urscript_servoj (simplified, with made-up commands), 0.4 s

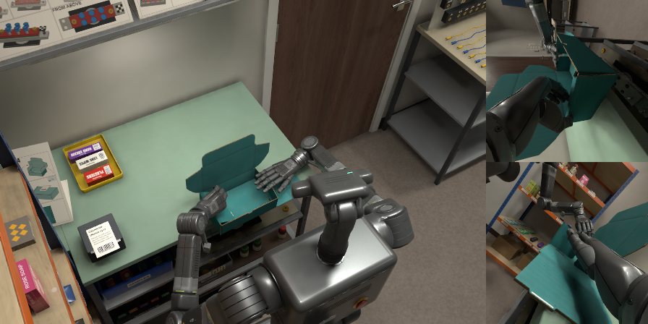R joints 46 20 -29 33 108 -101 -112, 472 -157 852, -11 62 -78, -20 75 63, 29, tips 56 104 74, 27 143 98, 4 153 102, -17 145 98, -40 124 84. L joints 17 24 -24 109 50 -56 -77, 493 88 927, 73 -9 -68, 3 100 -9, 31, tips 9 -25 122, 20 -69 124, 4 -73 124, -12 -76 122, -28 -78 109. Torso joints 359. Base. Camera -395 459 2360, 54 -30 -78, -47 -88 2
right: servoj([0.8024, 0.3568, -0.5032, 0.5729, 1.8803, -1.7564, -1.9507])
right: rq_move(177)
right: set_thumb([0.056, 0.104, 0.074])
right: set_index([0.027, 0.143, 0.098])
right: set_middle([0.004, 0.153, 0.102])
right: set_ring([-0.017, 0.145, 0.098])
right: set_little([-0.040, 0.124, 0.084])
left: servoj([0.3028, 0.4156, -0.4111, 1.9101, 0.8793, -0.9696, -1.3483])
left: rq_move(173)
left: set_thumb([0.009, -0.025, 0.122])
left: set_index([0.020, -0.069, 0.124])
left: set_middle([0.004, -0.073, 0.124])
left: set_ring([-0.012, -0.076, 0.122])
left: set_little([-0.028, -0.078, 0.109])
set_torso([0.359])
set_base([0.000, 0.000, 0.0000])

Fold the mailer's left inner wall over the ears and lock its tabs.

right: servoj([0.8075, 0.3495, -0.5154, 0.5505, 1.8641, -1.7519, -1.9445])
right: rq_move(178)
right: set_index([0.029, 0.142, 0.099])
right: set_middle([0.004, 0.152, 0.103])
right: set_ring([-0.017, 0.145, 0.097])
right: set_little([-0.043, 0.116, 0.091])
left: servoj([0.2998, 0.4092, -0.4522, 1.8915, 0.7890, -0.9892, -1.3319])
left: rq_move(255)
left: set_thumb([0.018, -0.054, 0.113])
left: set_index([0.020, -0.054, 0.121])
left: set_middle([0.004, -0.065, 0.123])
left: set_ring([-0.012, -0.067, 0.122])
left: set_little([-0.028, -0.069, 0.109])
set_base([0.000, 0.000, -0.0008])
